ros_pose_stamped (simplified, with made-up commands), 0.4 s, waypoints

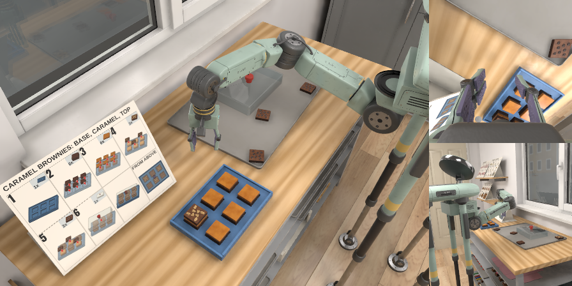R 708 304 111, 1 1 -100, -95 -32 -1, 60. Base. Camera 340 1008 989, 29 -61 -74, -90 -43 0
pose: {position: {x: 0.7078, y: 0.3036, z: 0.1112}, orientation: {x: -0.814, y: 0.581, z: -0.001, w: 0.004}}
gripper: {position: 0.0595}
base: {forward: 0.0000, left: 0.0000, turn_left: 0.000}

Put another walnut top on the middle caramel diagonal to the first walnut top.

pose: {position: {x: 0.7574, y: 0.1583, z: 0.1111}, orientation: {x: -0.908, y: 0.418, z: -0.002, w: 0.000}}
base: {forward: 0.0001, left: 0.0000, turn_left: 0.000}
